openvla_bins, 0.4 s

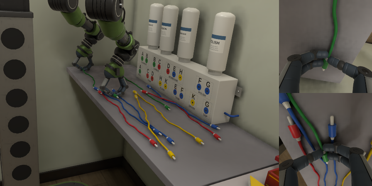R -111 15 1218, 0 97 25, 89 -11 45, 2, tips 0 -13 127, 12 3 130, -12 10 130. L -323 -130 1566, -12 89 44, -83 15 -53, 2, tips 0 13 127, 12 -2 130, -12 -11 131. Base. Camera 436, 9 -94 -34

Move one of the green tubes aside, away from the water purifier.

128 128 128 128 128 128 0 128 126 129 128 130 129 128 130 129 128 128 128 128 128 128 0 128 130 129 128 127 129 128 127 129 128 128 128
